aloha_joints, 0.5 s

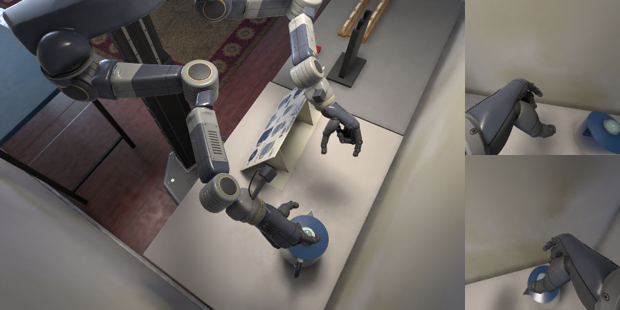R joints -44 82 88 69 -32 -62 -12, 687 -4 325, 13 67 -73, 98 -20 0, 51, tips 15 2 125, 15 92 125, 6 43 74, -10 41 66, -22 39 59. L joints 60 71 -91 101 30 -56 109, 605 226 282, 43 -47 -77, -74 -67 0, 47, tips 15 -4 125, 15 -89 126, 6 -43 74, -10 -41 66, -21 -39 59. Torso joints 653. Base. Camera 761 -195 1028, -42 22 -88, 63 77 -11
[1.040, 1.231, -1.594, 1.757, 0.526, -0.983, 1.902, 0.49, 0.015, -0.004, 0.125, 0.015, -0.089, 0.126, 0.006, -0.043, 0.074, -0.010, -0.041, 0.066, -0.021, -0.039, 0.059, -0.772, 1.429, 1.538, 1.208, -0.560, -1.084, -0.209, 0.53, 0.015, 0.002, 0.125, 0.015, 0.092, 0.125, 0.006, 0.043, 0.074, -0.010, 0.041, 0.066, -0.022, 0.039, 0.059, 0.653, 0.000, 0.000, 0.000]

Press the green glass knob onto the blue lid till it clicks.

done
